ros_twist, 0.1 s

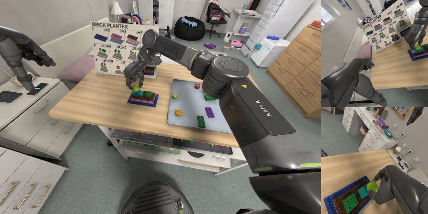R 613 11 83, 0 0 -100, -16 99 0, 14, tips 16 27 124, 16 66 125, 7 45 63, -10 43 56, -22 41 51. L 497 261 262, 0 -1 -100, -100 0 0, 96, tips 15 12 123, 21 -106 124, 4 -106 125, -13 -107 122, -28 -104 102. Base. Head -11 40. Camera 166 -15 448, 62 -15 -77, -20 -98 4

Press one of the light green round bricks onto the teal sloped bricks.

right_twist: {linear: {x: -0.009, y: -0.017, z: -0.014}, angular: {x: 0.00, y: 0.00, z: 0.00}}
right_gripper: {position: 0.000}
right_thumb: {thumb_x: 0.000, thumb_y: 0.000, thumb_z: 0.000}
right_index: {index_x: 0.000, index_y: 0.000, index_z: 0.000}
right_middle: {middle_x: 0.000, middle_y: 0.000, middle_z: 0.000}
right_ring: {ring_x: 0.000, ring_y: 0.000, ring_z: 0.000}
right_little: {little_x: 0.000, little_y: 0.000, little_z: 0.000}
left_twist: {linear: {x: 0.000, y: 0.000, z: 0.000}, angular: {x: 0.00, y: 0.00, z: 0.00}}
left_gripper: {position: 0.096}
left_thumb: {thumb_x: 0.000, thumb_y: 0.000, thumb_z: 0.000}
left_index: {index_x: 0.000, index_y: 0.000, index_z: 0.000}
left_middle: {middle_x: 0.000, middle_y: 0.000, middle_z: 0.000}
left_ring: {ring_x: 0.000, ring_y: 0.000, ring_z: 0.000}
left_little: {little_x: 0.000, little_y: 0.000, little_z: 0.000}
cmd_vel: {linear: {x: 0.000, y: 0.000}, angular: {z: 0.00}}
head: {pan: 0.00, tilt: 0.00}
